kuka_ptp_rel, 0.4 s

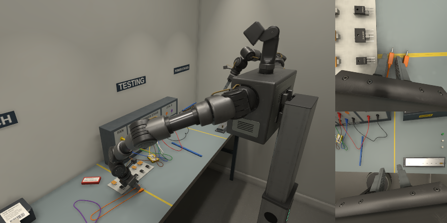R joints 125 76 -101 132 -79 9 130, 435 -396 410, 38 20 -91, 34 -94 -6, 30. L joints 69 49 -121 55 -37 40 12, 489 465 16, -5 -47 -88, -99 10 0, 21. Torso joints 918. Base. Camera -231 964 807, 64 -68 -37, -73 -68 -2

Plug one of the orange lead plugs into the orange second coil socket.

L: PTP_REL {A1 0.88, A2 0.68, A3 0.03, A4 1.28, A5 -0.62, A6 -0.49, A7 0.04}
L: GRIP(0.0)
